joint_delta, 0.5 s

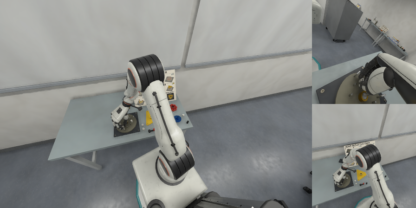R joints -3 32 113 -112 -67 60, 487 168 45, -2 7 -100, -25 96 7, 2, tips 21 56 177, 34 82 179, 8 76 177, -14 61 80, -31 59 72. Torso joints 542. Camera 10 121 804, 56 -30 -77, -47 -88 0

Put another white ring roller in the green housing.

R500500500500500500518t501491500i499507499m501513501r500498505l501498504
